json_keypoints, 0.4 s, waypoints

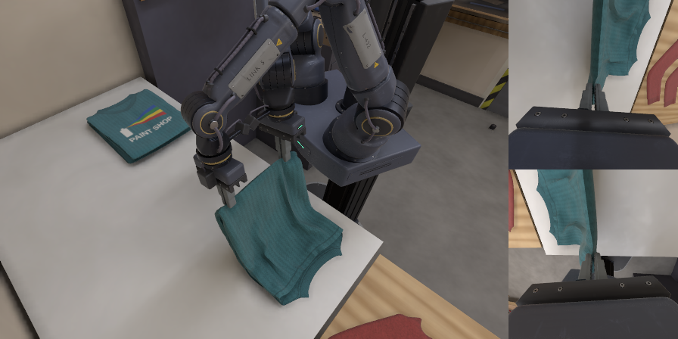R 292 162 207, -8 18 -98, 41 -89 -20, 4. L 471 244 207, -8 19 -98, -41 89 21, 5. Base. Camera 564 627 756, -25 -61 -75, -93 37 0
{"right": {"points": [301.9, 139.8, 324.4, 287.1, 172.6, 209.3, 297.2, 150.9, 204.4]}, "left": {"points": [481.0, 221.3, 323.9, 465.8, 254.7, 209.0, 475.9, 232.7, 204.0]}, "base": [0.0, 0.0, 0.000]}

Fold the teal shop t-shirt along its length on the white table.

{"right": {"points": [298.5, 146.9, 341.5, 287.6, 171.1, 224.0, 295.9, 153.2, 221.2]}, "left": {"points": [478.0, 229.0, 341.3, 466.8, 253.4, 223.9, 475.1, 235.4, 221.1]}}
